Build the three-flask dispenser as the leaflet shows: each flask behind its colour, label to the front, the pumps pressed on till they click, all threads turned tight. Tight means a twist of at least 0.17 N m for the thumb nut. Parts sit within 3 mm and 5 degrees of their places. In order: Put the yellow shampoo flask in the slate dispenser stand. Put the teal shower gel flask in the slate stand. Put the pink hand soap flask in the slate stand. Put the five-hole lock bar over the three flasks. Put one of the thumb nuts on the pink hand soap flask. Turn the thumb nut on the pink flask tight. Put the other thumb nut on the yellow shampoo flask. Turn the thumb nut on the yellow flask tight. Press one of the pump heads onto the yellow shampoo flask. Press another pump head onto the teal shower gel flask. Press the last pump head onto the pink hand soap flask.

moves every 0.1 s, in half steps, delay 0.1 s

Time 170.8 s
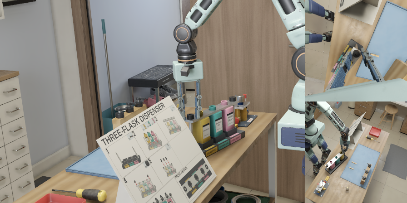C515 R527627674500600500400500491036e585496647

R500500500500500500464
hold
hold
hold
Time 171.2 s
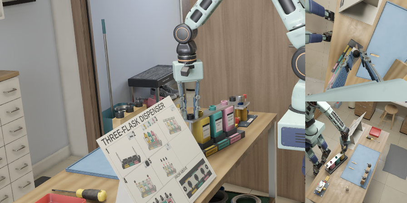C515 R527627674500600500400500491024e585496647

hold
hold
R500500500500528500500
R500500500500574500500
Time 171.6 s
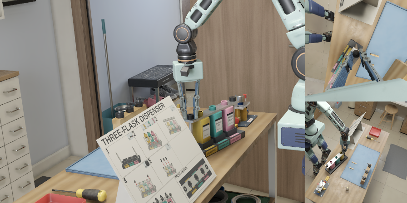C515 R527627674500600500400500494023e585496647

R502500499500604500500
R502500499500614500500
R502500499500616500500
R502500499500616500500
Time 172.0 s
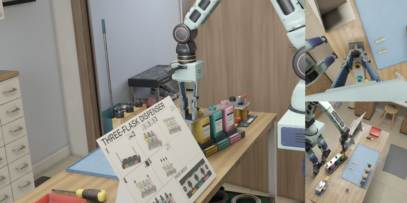C515 R527627674500600500426500567023e583496644

R502500499500616500500
R502500499500616500500
R502500499500616500500
R503500498500616500500
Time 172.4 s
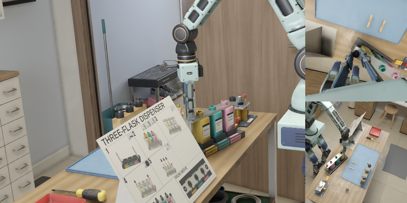C515 R527627674500600500504500600023e581496640

R502500496500616500500
R502500496500618500500
R502500496500618500500
R501500497500616500500e483506471
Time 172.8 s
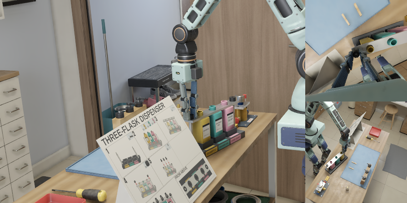C515 R527627674500600500581500559023e578497636

R501500497500616500500
R501500497500616500500
R501500497500616500500
R501500497500616500500
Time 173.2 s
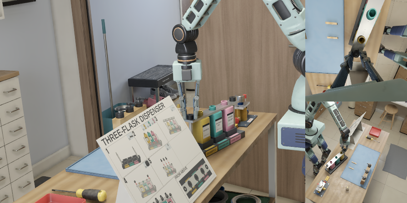C515 R527627674500600499597500475023e575498630

R501500497500618500500
R501500497502616499500
R501500497502614499500
R501500497500616500500
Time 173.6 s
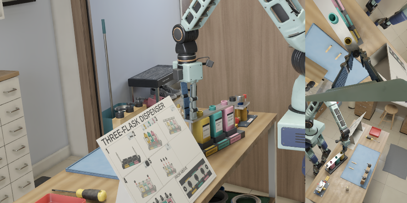C515 R527627674500600500541500409023e571500624

R501502497500616500500
R501502497500616500500
R501502497500618500500e469526456
R502502496501618497500
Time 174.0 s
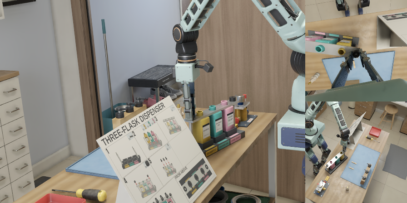C515 R527627674499600500455499411023e566503617

R501502497501588497500e464538451
R501502497499542498500
hold
hold
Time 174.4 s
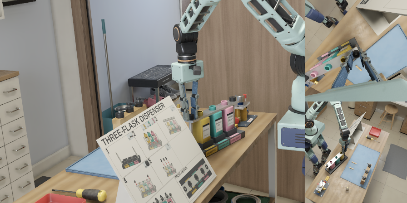C515 R527627674499600500416499445023e560509609

R501500497499500498513
hold
R502500499502498499500
hold
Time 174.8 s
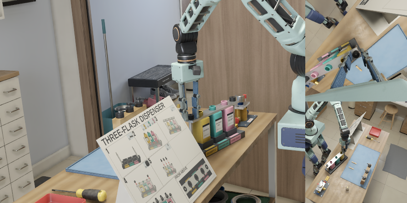C515 R527627674500600499416500446036e560510608

R500502500500492500500
R500502500500452500500
R498502501500408500500
R498502501498388501500e521476536
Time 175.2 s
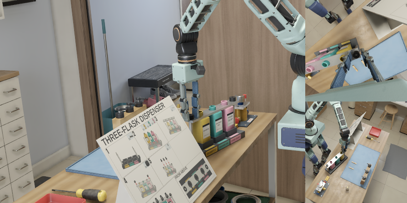C515 R527627674500600500433500426036e561508609

R498502501498384501500
R497502499500384500500
R497502499500386500500
R501502502499386498500
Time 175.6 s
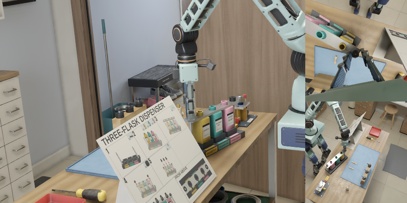C515 R527627674500600500514500401036e567503617

R504502502497386499500
R505502501498386501500
R501502497498386501500
R500502496500386500500
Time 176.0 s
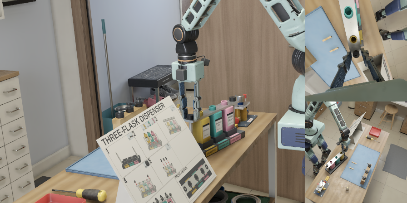C515 R527627674500600500585500447036e572499625

R499502498500384500500
R500502500499386498500
R501502502499384498500
R501502502500386500500
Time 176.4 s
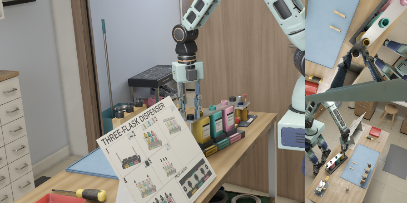C515 R527627674500600500598500522036e576498631

R500500500500384500500
R498500501498386501500
R499500503498386501500e510498517
R499502503500386500500
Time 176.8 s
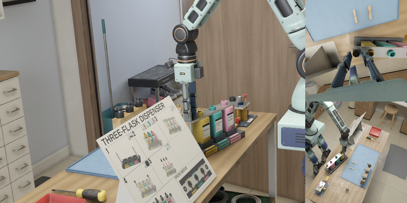C515 R527627674500600500546500589036e579497636

R498502501500386500500
R498502501500384500500
R503502501499386498500
R500502500499384498500
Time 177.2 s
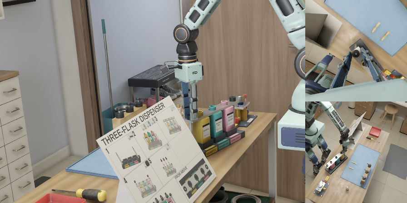C515 R527627674499600500451500587036e581496640

R498502501500386500500
R499502498500386500500
R500500496500394500500
R499502498500434500500
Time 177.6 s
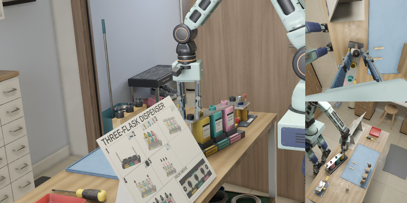C515 R527627674500600500402500519036e584496645

hold
hold
R500500500500500500500
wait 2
R500500500500502500464
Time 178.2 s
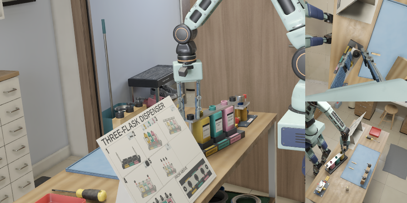C515 R527627674500600500400500499036e584496646

hold
hold
hold
hold
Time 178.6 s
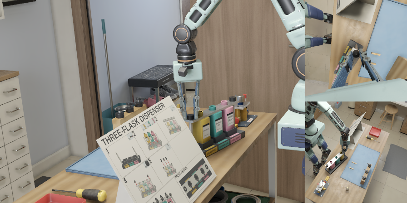C515 R527627674500600500400500500024e584496646

hold
R500500500500508500500
R500502500500548500500
R500502500500592500500
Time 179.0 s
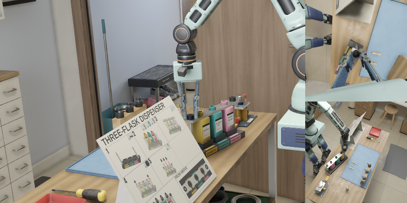C515 R527627674500600500400500507023e584496646

R502502499500612500500
R502502499500614500500
R502502499500614500500e486502473
R502502499500614500500
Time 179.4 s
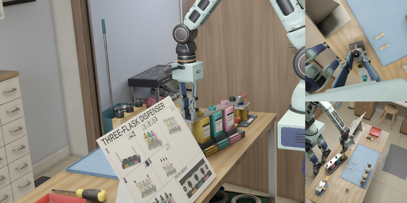C515 R527627674500600499431500572023e582496643

R502502499500614500500
R502502499500614500500
R502502499500616500500
R501502497500618500500
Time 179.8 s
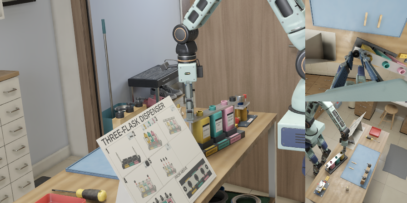C515 R527627674500600500520501598023e580497638

R501502497500620500500
R499502498499618498500
R499502498502616499500
R500502500500620500500
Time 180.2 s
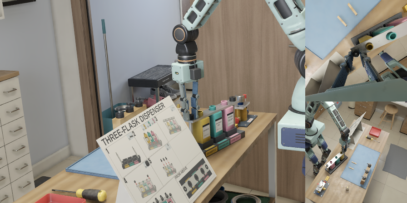C515 R527627674500600500588500547025e577497633

R500502500500618500500e479508473
R500502500501618497500
R500502500502618499500
R501502502500618500500
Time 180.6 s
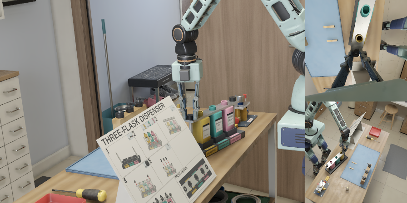C515 R527627674500600500596500472024e573499627

R503502501500618500500
R503502501500616500500
R503502498499618498500e470520462
R503502498499618498500
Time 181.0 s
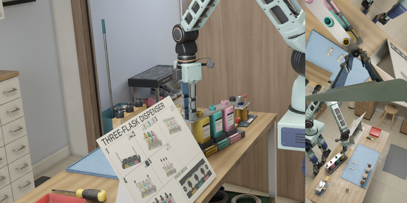C515 R527627674499600500539500408024e569501621

R501504497502618499500
R501504497502620499500
R501504497499616498500
R502504496501608497500e466538455
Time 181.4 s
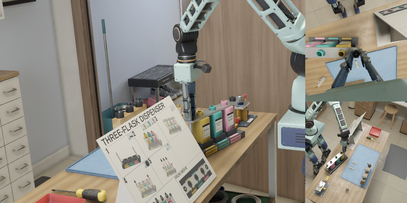C515 R527627674499600499444499417025e563506613

R501504497502568499500
R501504497502526499500
hold
hold
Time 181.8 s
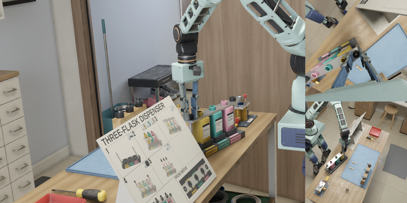C515 R527627674500600500416500446024e559511607

R500504500499502498516
hold
hold
R503504501500500500500
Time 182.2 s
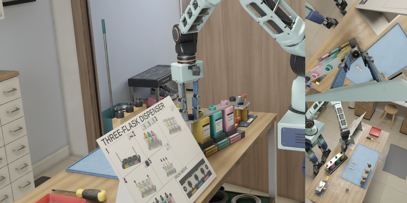C515 R527627674500600500415500447039e559511607

R503500501
R502492499e498504492
R500480500500498500500e496506486
R495468508499488498500e498504492
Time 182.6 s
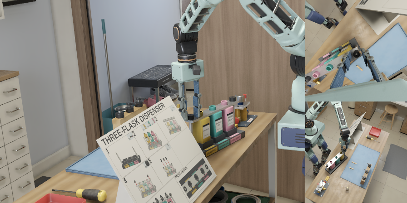C515 R527626674500600500415500447040e559511606

R491464520496474498500e497500511
R480474537495452496500
R471490552494430494500
R465500563493416492500
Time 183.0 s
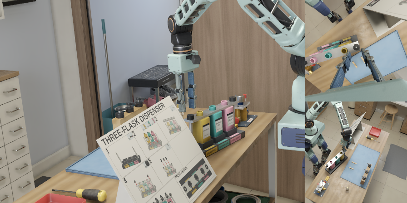C515 R524619680503600498433500426040e558512608

R465504567493412492500
R465504567496410493500
R464502568498408492500
R464500568502410492500
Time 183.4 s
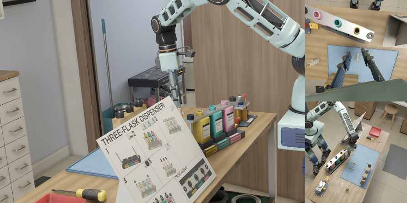C515 R516620694511599498495499400040e551517624

R463500566503410494500
R463500566503408494500
R464502568505408492500
R464502568507410496500
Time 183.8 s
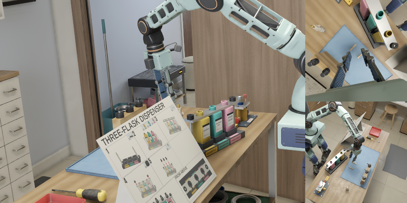C515 R508620709515598509561498420040e547522635

R463500566508410498500
R461498567510408497500
R461500567511410498500
R463502566510410501500
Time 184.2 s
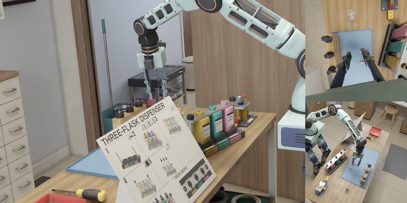C515 R499620724507597523598498478040e548524643

R463500566509410504500
R461500567509408507500
R461502567509408507500
R463504564509414507500
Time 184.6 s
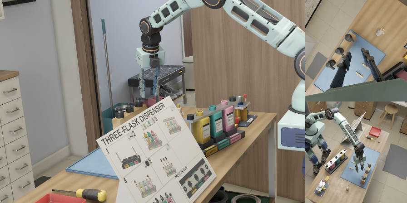C515 R491620739486595528589500545040e553523656

R465504558507420508500
R474502543502438508500
R486502527501460506500
R491502512501480506500
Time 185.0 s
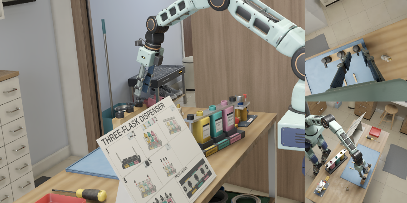C515 R484621750470593519554500584040e561528673

hold
hold
hold
hold
hold
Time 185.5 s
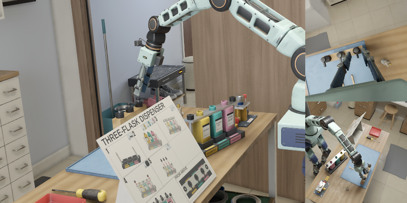C515 R484621751467593518549501587040e563529676

R498506501502500499508
R495516503
R491528505
R491538505
R491540505
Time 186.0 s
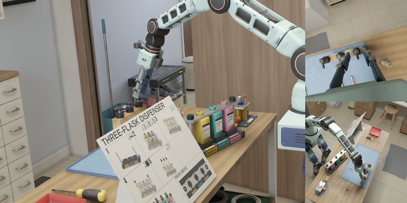C515 R483625752467593519549500587048e561531677

R491536505
R493528504
R497518502
R498506501
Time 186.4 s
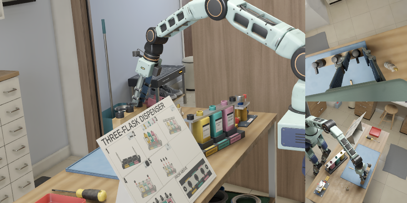C515 R481633753467593519549500587048e559537679

hold
hold
R500500500500500500460
R500500500500500500460
R500500500500500500460
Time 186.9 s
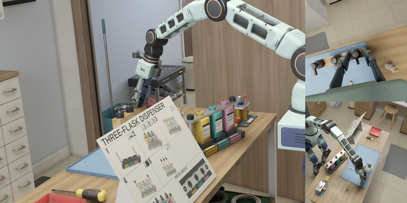C515 R481633753467593519549500587048e559537679

R500500500500500500460
hold
hold
hold
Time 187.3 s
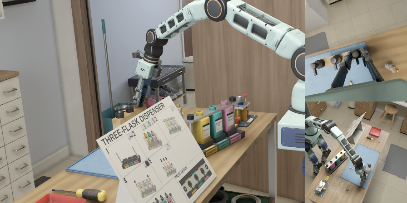C515 R481633753467592519549500587032e559537679

R500494500
R500482500
R500462500
R500440500
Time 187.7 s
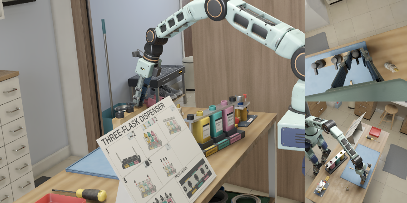C515 R481632753467592519549500587032e559536679

R500422500
R500410500
R500402500499502498500
R500400500
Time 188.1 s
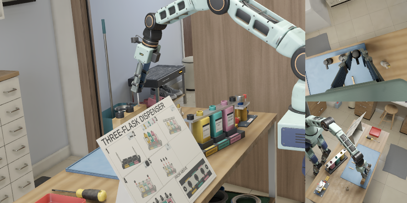C515 R480615753467592519549500587032e561531676

R500400500
R501406502
R501428502
R498454501
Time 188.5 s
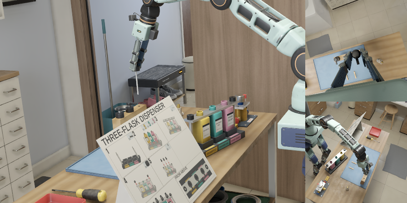C515 R480593753468593519550500587032e563528675

R498480501
R500496500
hold
hold
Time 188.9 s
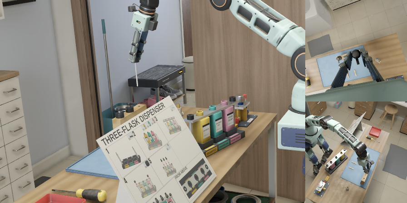C515 R480587753468593519550500587032e563528676

hold
B500503500
B499508500
B498513500
B498519500
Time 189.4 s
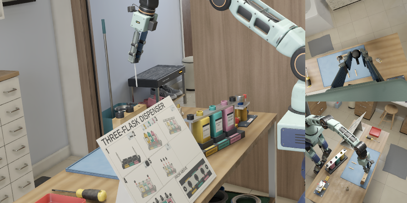C515 R480587751468593519550500587032e562528674

B498523500
B497527500
B496530500
B496533500
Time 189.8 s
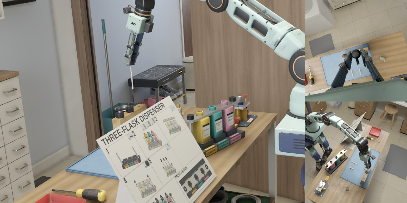C515 R476587741468593519550500587032e559528665

B496535500
B496536500
B496535500
B497534500
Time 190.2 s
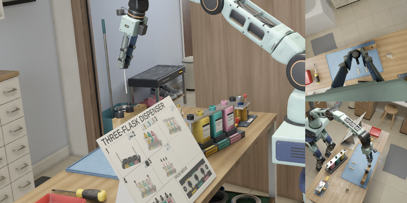C515 R470587726468593519550500587032e553528651

B497533500
B497531500
B497528500
B497524500
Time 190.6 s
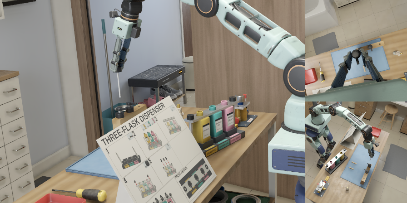C515 R465587714468593519550500587032e547528637

B497520500
B498515500
B499510500
hold
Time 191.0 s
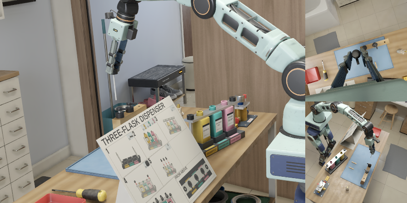C515 R461587705468593519550500587032e544528629

hold
hold
hold
hold
